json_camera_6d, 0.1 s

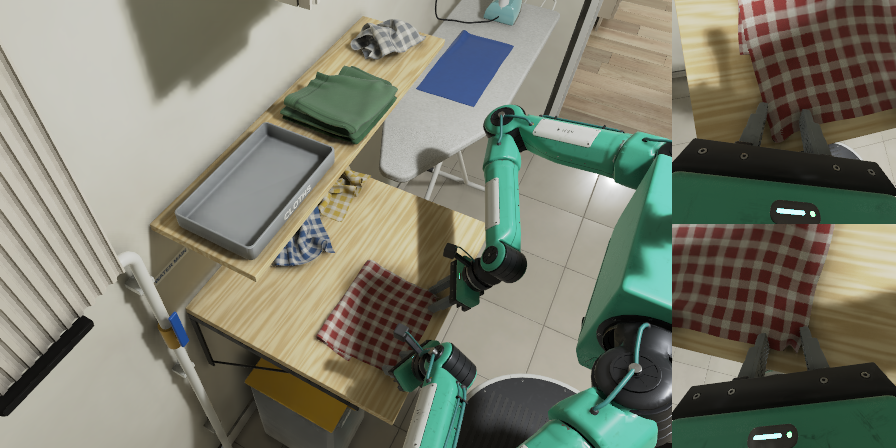R 232 175 1269, -56 46 69, 16 -76 63, 40. L 130 300 1165, -37 19 91, 77 -49 41, 41. Base. Camera 1110, -1 -64 -77
{"right": {"position": [0.232, 0.175, 1.269], "rotation": [-0.812, -0.463, -0.355, 0.157, -0.759, 0.632], "gripper": 0.040}, "left": {"position": [0.130, 0.300, 1.165], "rotation": [-0.521, -0.853, -0.032, 0.771, -0.487, 0.411], "gripper": 0.041}, "base": [0.000, 0.000, 0.000]}

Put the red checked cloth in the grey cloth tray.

{"right": {"position": [0.234, 0.170, 1.264], "rotation": [-0.818, -0.467, -0.337, 0.174, -0.759, 0.628], "gripper": 0.056}, "left": {"position": [0.131, 0.297, 1.158], "rotation": [-0.522, -0.853, -0.018, 0.774, -0.482, 0.412], "gripper": 0.056}, "base": [0.000, 0.000, 0.000]}
